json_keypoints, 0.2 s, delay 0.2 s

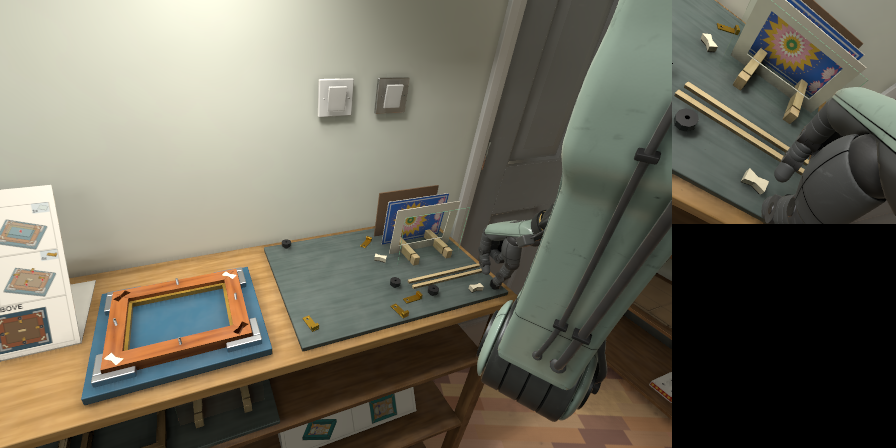R 356 -404 80, 0 0 -100, 97 -24 0, 7, tips 19 38 149, 21 75 150, 8 52 89, -13 48 79. Base. Camera 6 258 588, 71 -48 -52, -53 -85 5
{"arm": {"points": [356.4, -404.2, 200.1, 343.4, -401.2, 80.1, 369.1, -407.7, 80.1], "thumb": [19.2, 37.9, 149.0], "index": [21.0, 74.8, 149.9], "middle": [8.3, 52.3, 89.2], "ring": [-13.4, 48.5, 79.2]}, "base": [0.0, 0.0, 0.000]}

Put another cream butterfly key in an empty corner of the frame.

{"arm": {"points": [380.1, -400.3, 166.9, 367.3, -397.3, 46.9, 392.7, -403.9, 46.9], "thumb": [19.9, 37.4, 149.0], "index": [20.6, 74.6, 150.7], "middle": [8.2, 52.2, 88.9], "ring": [-13.4, 48.5, 78.9]}}
